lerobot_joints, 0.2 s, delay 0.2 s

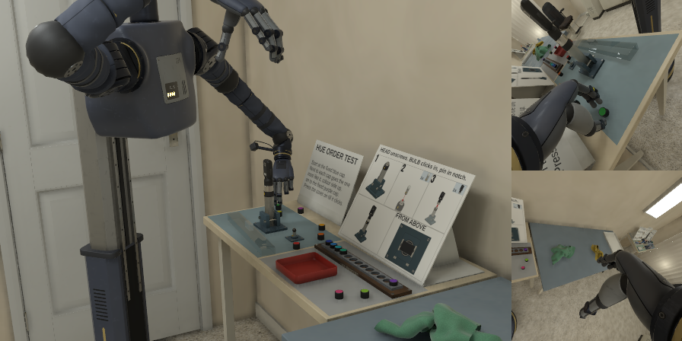R joints 115 67 -72 118 -91 98 -130, 449 -285 604, 0 0 -100, 100 0 0, 96, tips 15 -12 123, 21 106 124, 4 106 125, -13 107 122, -28 104 102. L joints -38 67 -5 56 136 -67 -140, 156 589 36, 0 0 -100, -29 96 0, 29, tips 15 -25 124, 24 -69 125, 7 -69 125, -10 -40 66, -21 -39 59. Torso joints 921. Base. Camera 944 -1421 705, -38 89 -25, 92 39 -4
{"right_j1.pos": 114.7, "right_j2.pos": 67.2, "right_j3.pos": -72.2, "right_j4.pos": 117.9, "right_j5.pos": -91.2, "right_j6.pos": 97.9, "right_j7.pos": -130.1, "right_grip.pos": 100, "right_thumb_x.pos": 14.9, "right_thumb_y.pos": -12.0, "right_thumb_z.pos": 123.1, "right_index_x.pos": 21.1, "right_index_y.pos": 105.6, "right_index_z.pos": 124.2, "right_middle_x.pos": 3.9, "right_middle_y.pos": 106.3, "right_middle_z.pos": 125.3, "right_ring_x.pos": -12.5, "right_ring_y.pos": 106.7, "right_ring_z.pos": 121.6, "right_little_x.pos": -28.1, "right_little_y.pos": 104.4, "right_little_z.pos": 102.2, "left_j1.pos": -38.1, "left_j2.pos": 67.1, "left_j3.pos": -5.4, "left_j4.pos": 56.1, "left_j5.pos": 135.9, "left_j6.pos": -67.0, "left_j7.pos": -140.2, "left_grip.pos": 30, "left_thumb_x.pos": 15.3, "left_thumb_y.pos": -24.6, "left_thumb_z.pos": 124.1, "left_index_x.pos": 23.9, "left_index_y.pos": -68.7, "left_index_z.pos": 125.4, "left_middle_x.pos": 6.6, "left_middle_y.pos": -68.7, "left_middle_z.pos": 125.1, "left_ring_x.pos": -9.8, "left_ring_y.pos": -40.0, "left_ring_z.pos": 66.1, "left_little_x.pos": -21.3, "left_little_y.pos": -38.8, "left_little_z.pos": 59.4, "t1.pos": 921.1, "forward.pos": 0.0, "left.pos": 0.0, "turn_left.pos": 0.0}

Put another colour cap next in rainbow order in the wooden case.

{"right_j1.pos": 114.7, "right_j2.pos": 67.2, "right_j3.pos": -72.2, "right_j4.pos": 117.9, "right_j5.pos": -91.2, "right_j6.pos": 97.9, "right_j7.pos": -130.1, "right_grip.pos": 100, "right_thumb_x.pos": 14.9, "right_thumb_y.pos": -12.0, "right_thumb_z.pos": 123.1, "right_index_x.pos": 21.1, "right_index_y.pos": 105.6, "right_index_z.pos": 124.3, "right_middle_x.pos": 3.9, "right_middle_y.pos": 106.3, "right_middle_z.pos": 125.3, "right_ring_x.pos": -12.6, "right_ring_y.pos": 106.7, "right_ring_z.pos": 121.6, "right_little_x.pos": -28.2, "right_little_y.pos": 104.3, "right_little_z.pos": 102.2, "left_j1.pos": -32.9, "left_j2.pos": 64.7, "left_j3.pos": -8.1, "left_j4.pos": 52.5, "left_j5.pos": 133.0, "left_j6.pos": -68.0, "left_j7.pos": -140.7, "left_grip.pos": 12, "left_thumb_x.pos": 15.8, "left_thumb_y.pos": -33.9, "left_thumb_z.pos": 122.3, "left_index_x.pos": 23.1, "left_index_y.pos": -63.4, "left_index_z.pos": 124.5, "left_middle_x.pos": 6.1, "left_middle_y.pos": -63.3, "left_middle_z.pos": 124.0, "left_ring_x.pos": -9.8, "left_ring_y.pos": -40.6, "left_ring_z.pos": 64.9, "left_little_x.pos": -21.2, "left_little_y.pos": -39.3, "left_little_z.pos": 58.4, "t1.pos": 921.1, "forward.pos": 0.1, "left.pos": 0.0, "turn_left.pos": 0.0}
